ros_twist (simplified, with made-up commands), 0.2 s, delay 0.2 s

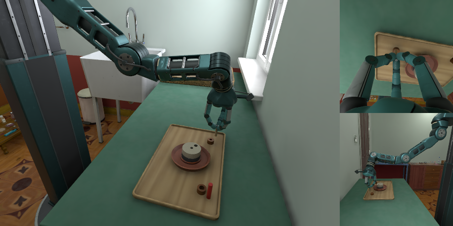R 611 190 847, 0 0 -100, -13 -99 0, 3, tips 0 -9 152, 8 4 152, -10 6 152. Base. Camera 739 -418 1223, -42 77 -48, 87 48 2

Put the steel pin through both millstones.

twist: {linear: {x: -0.070, y: -0.206, z: 0.026}, angular: {x: 0.00, y: -0.03, z: -0.30}}
gripper: {position: 0.000}
thumb: {thumb_x: 0.000, thumb_y: 0.000, thumb_z: 0.000}
index: {index_x: 0.000, index_y: 0.000, index_z: 0.000}
middle: {middle_x: 0.000, middle_y: 0.000, middle_z: 0.000}
cmd_vel: {linear: {x: 0.000, y: 0.000}, angular: {z: 0.00}}
